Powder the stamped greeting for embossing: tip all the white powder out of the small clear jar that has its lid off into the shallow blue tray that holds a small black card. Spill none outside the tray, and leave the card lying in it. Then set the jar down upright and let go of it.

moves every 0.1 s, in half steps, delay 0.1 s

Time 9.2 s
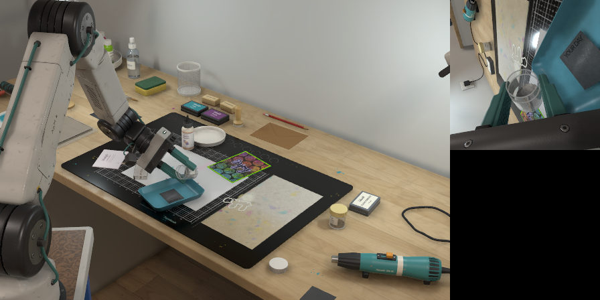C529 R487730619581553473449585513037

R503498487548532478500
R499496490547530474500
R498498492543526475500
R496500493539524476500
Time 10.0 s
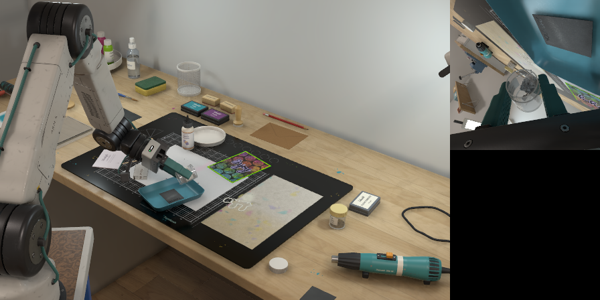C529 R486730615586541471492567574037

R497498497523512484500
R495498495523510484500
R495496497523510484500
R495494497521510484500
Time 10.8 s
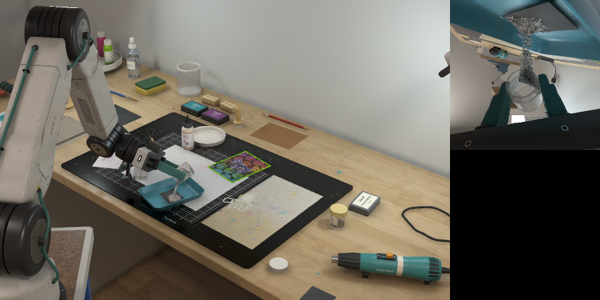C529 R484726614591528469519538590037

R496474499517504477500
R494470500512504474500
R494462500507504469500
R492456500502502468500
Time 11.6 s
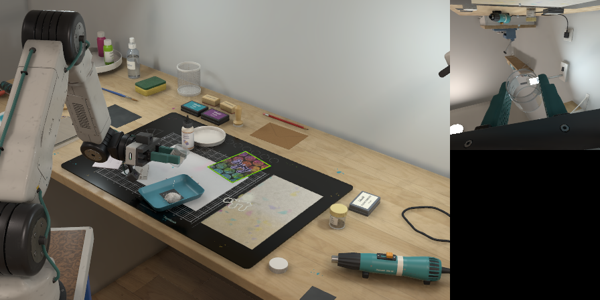C529 R482713614595499468531521593037

R500500500
hold
hold
hold
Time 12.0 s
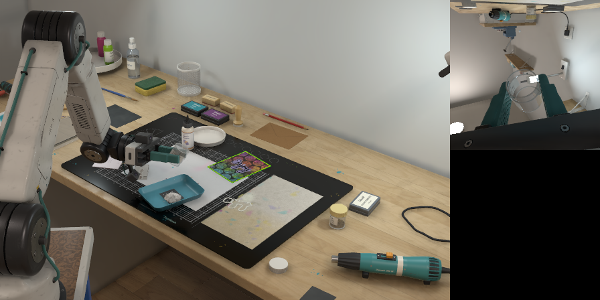C529 R482713614595498468531521593037

hold
hold
hold
R502500500495500505500
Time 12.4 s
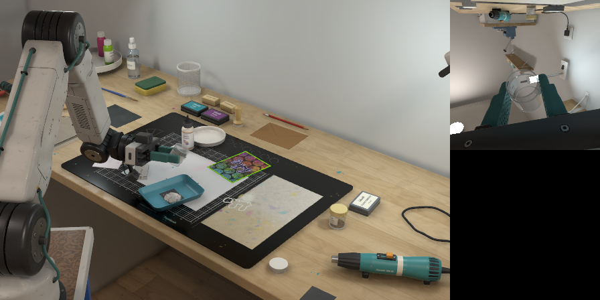C529 R482713614595498468531521593037

R502500500486500512500
R501502498474500521500
R503504497460498531500
R507506496444494541500
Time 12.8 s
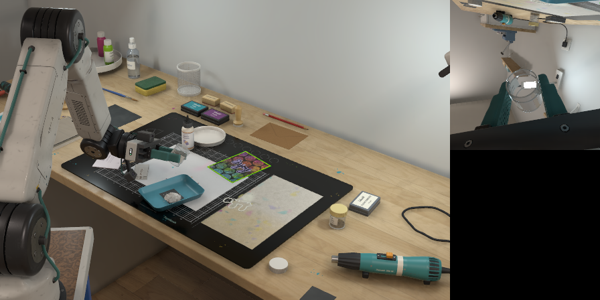C529 R483713613595507469525544586037

R513506493432490550500
R518504489424486552500
R524502488423480553500
R538502480420476551500
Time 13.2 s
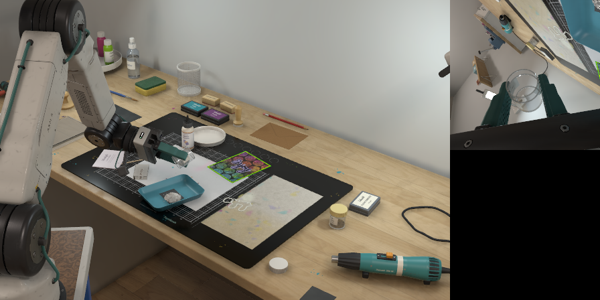C529 R487714611592526469492587549037

R556502469420472549500
R580500459423468546500
R598498448426466543500
R608498444433468536500
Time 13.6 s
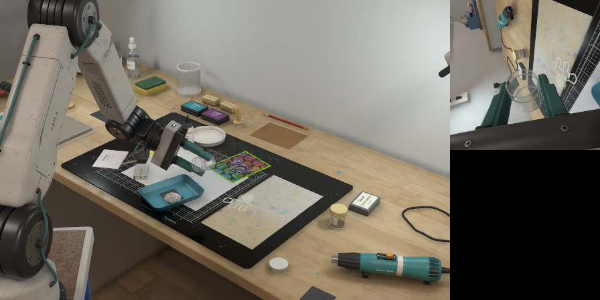C529 R501715604587539470458591495037

R609500443439468530500
R609502443445470528500
R609504442449470525500
R609508443450470523500
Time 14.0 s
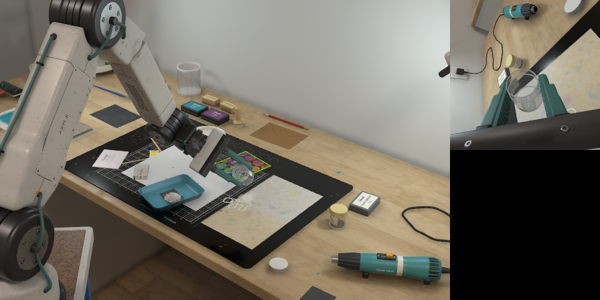C529 R525715591584546471446565447037

R609512443450470521500
R609520443449470519500
R609526443449470519500
R604538447453472518500
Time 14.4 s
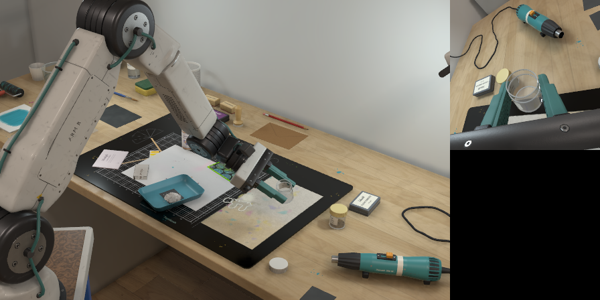C529 R553719577582549472456524414037

R597554451458474515500
R577570462471482509500
R555576472486492503500
R531566484496496501500
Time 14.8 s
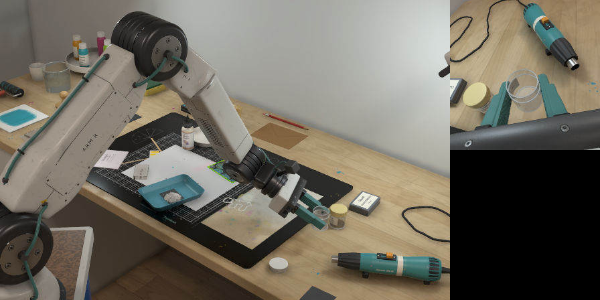C529 R570734568582550471467501406037

R513548495
R504528499
R500518500
hold
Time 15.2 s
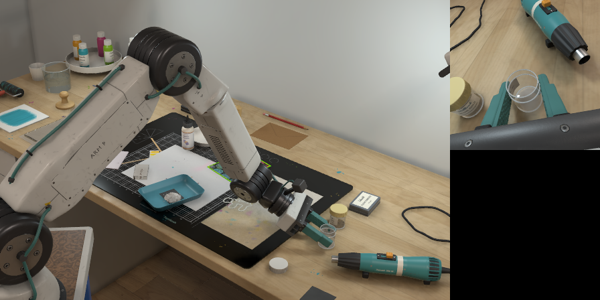C529 R572741567582550472467501405037

hold
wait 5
R500500502500500500533
hold
hold
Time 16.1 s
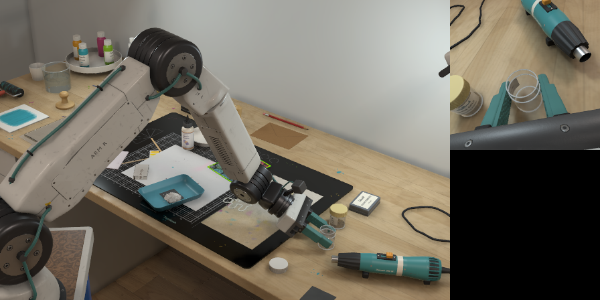C529 R572742567582550472468501405037

hold
hold
hold
hold
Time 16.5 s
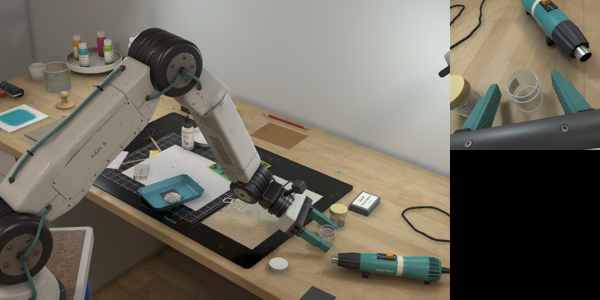C529 R572742567582550472468501405070

hold
R494494501
R484482504
R475458508
R466434511
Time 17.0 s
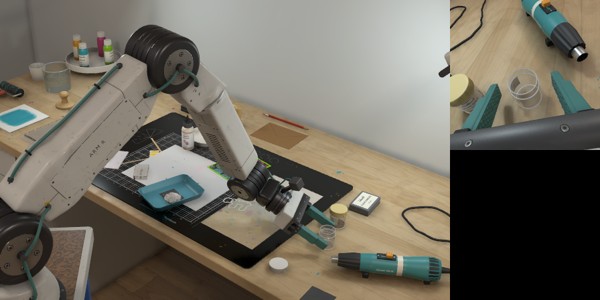C529 R570739568582550472468501405070

R460418514
R462414514
R471424509
R481446507
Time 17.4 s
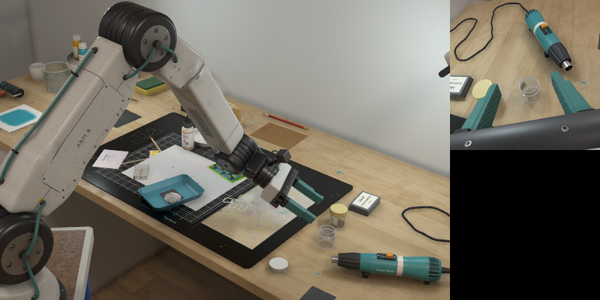C529 R561719571582550472468501405070

R490472502
R496490501
hold
hold
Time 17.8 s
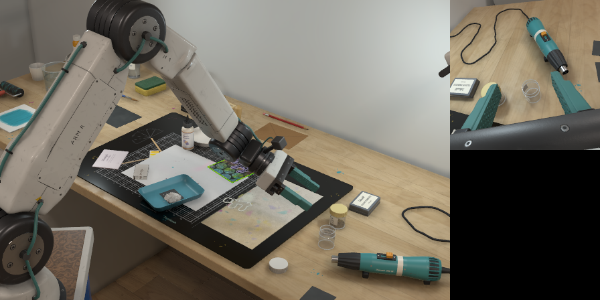C529 R560715571582550472467501405070

hold
hold
hold
hold
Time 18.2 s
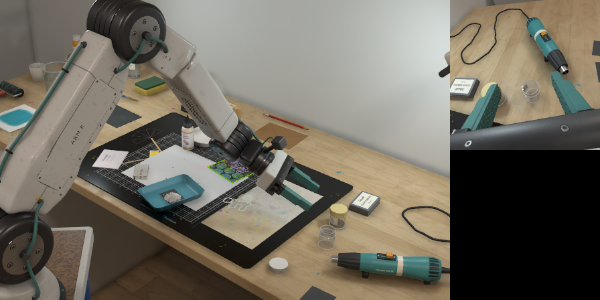C529 R560715571582550472467501405070

hold
hold
hold
hold
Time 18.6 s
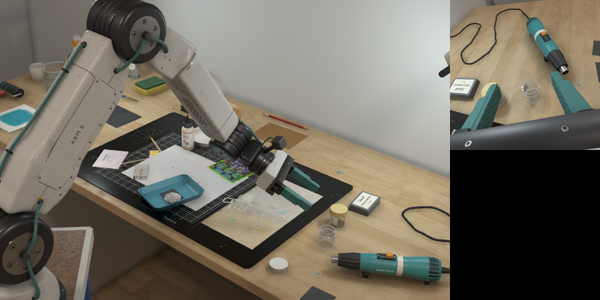C529 R560715571582550472467501405070

done
